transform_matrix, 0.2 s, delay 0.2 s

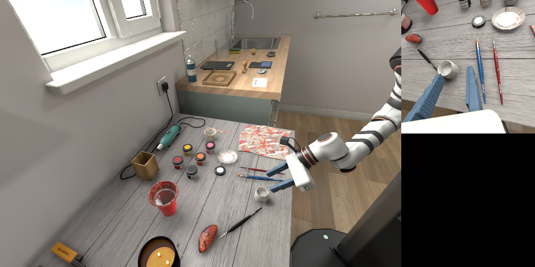R 279 -306 808, 68 -34 -65, -47 -88 -2, 56. Camera 632 22 1345, -25 -76 -60, -92 38 -9
matrix: 0.567 -0.465 0.679 0.279 -0.315 -0.885 -0.343 -0.306 0.761 -0.019 -0.649 0.808; gripper: 0.056

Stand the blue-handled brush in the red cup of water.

matrix: 0.523 -0.576 0.629 0.253 -0.366 -0.818 -0.444 -0.324 0.770 0.002 -0.638 0.809; gripper: 0.029
